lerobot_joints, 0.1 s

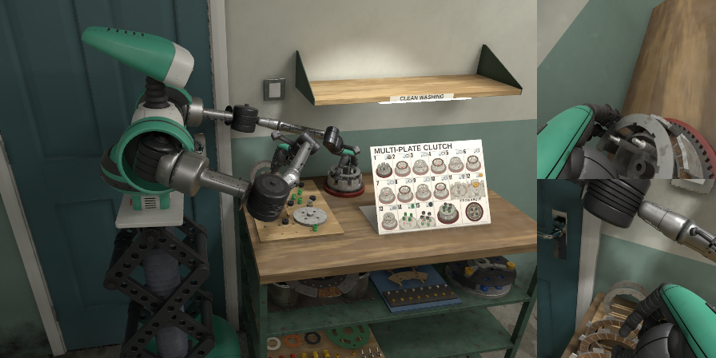R joints 73 21 -74 88 113 -63 -25, 385 116 177, -41 20 -89, 8 98 18, 2, tips 15 34 124, 16 59 125, 6 44 74, -10 40 66, -21 39 59. L joints 78 18 -82 42 35 -68 72, 709 252 75, 3 12 -99, -79 -61 -10, 96, tips 16 18 119, 21 -112 120, 4 -110 123, -13 -106 122, -28 -104 102. Torso joints 315. Base. Camera 143 -1204 801, 15 88 -44, 99 -17 0
{"right_j1.pos": 73.0, "right_j2.pos": 21.5, "right_j3.pos": -74.2, "right_j4.pos": 87.6, "right_j5.pos": 112.9, "right_j6.pos": -62.9, "right_j7.pos": -24.8, "right_grip.pos": 3, "right_thumb_x.pos": 15.1, "right_thumb_y.pos": 34.0, "right_thumb_z.pos": 124.5, "right_index_x.pos": 15.9, "right_index_y.pos": 59.3, "right_index_z.pos": 125.1, "right_middle_x.pos": 6.0, "right_middle_y.pos": 43.7, "right_middle_z.pos": 74.1, "right_ring_x.pos": -9.7, "right_ring_y.pos": 39.8, "right_ring_z.pos": 65.7, "right_little_x.pos": -21.1, "right_little_y.pos": 39.0, "right_little_z.pos": 59.4, "left_j1.pos": 77.9, "left_j2.pos": 17.9, "left_j3.pos": -81.6, "left_j4.pos": 42.2, "left_j5.pos": 35.1, "left_j6.pos": -68.2, "left_j7.pos": 72.4, "left_grip.pos": 100, "left_thumb_x.pos": 15.7, "left_thumb_y.pos": 18.4, "left_thumb_z.pos": 119.1, "left_index_x.pos": 21.2, "left_index_y.pos": -112.2, "left_index_z.pos": 120.4, "left_middle_x.pos": 3.8, "left_middle_y.pos": -109.8, "left_middle_z.pos": 123.2, "left_ring_x.pos": -12.7, "left_ring_y.pos": -105.7, "left_ring_z.pos": 121.9, "left_little_x.pos": -28.2, "left_little_y.pos": -104.2, "left_little_z.pos": 102.3, "t1.pos": 315.0, "forward.pos": 0.0, "left.pos": 0.0, "turn_left.pos": 0.0}

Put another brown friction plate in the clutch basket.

{"right_j1.pos": 72.7, "right_j2.pos": 21.5, "right_j3.pos": -74.3, "right_j4.pos": 87.5, "right_j5.pos": 112.7, "right_j6.pos": -62.8, "right_j7.pos": -25.1, "right_grip.pos": 3, "right_thumb_x.pos": 15.3, "right_thumb_y.pos": 33.9, "right_thumb_z.pos": 124.4, "right_index_x.pos": 15.8, "right_index_y.pos": 59.7, "right_index_z.pos": 125.1, "right_middle_x.pos": 5.9, "right_middle_y.pos": 43.6, "right_middle_z.pos": 74.0, "right_ring_x.pos": -9.7, "right_ring_y.pos": 39.9, "right_ring_z.pos": 65.5, "right_little_x.pos": -20.7, "right_little_y.pos": 39.0, "right_little_z.pos": 59.6, "left_j1.pos": 77.8, "left_j2.pos": 18.6, "left_j3.pos": -81.5, "left_j4.pos": 43.4, "left_j5.pos": 35.0, "left_j6.pos": -68.2, "left_j7.pos": 72.7, "left_grip.pos": 100, "left_thumb_x.pos": 14.1, "left_thumb_y.pos": 15.1, "left_thumb_z.pos": 120.3, "left_index_x.pos": 20.6, "left_index_y.pos": -106.2, "left_index_z.pos": 122.5, "left_middle_x.pos": 4.1, "left_middle_y.pos": -108.2, "left_middle_z.pos": 123.3, "left_ring_x.pos": -11.9, "left_ring_y.pos": -102.2, "left_ring_z.pos": 122.6, "left_little_x.pos": -28.1, "left_little_y.pos": -104.2, "left_little_z.pos": 102.5, "t1.pos": 315.0, "forward.pos": 0.0, "left.pos": 0.0, "turn_left.pos": 0.0}
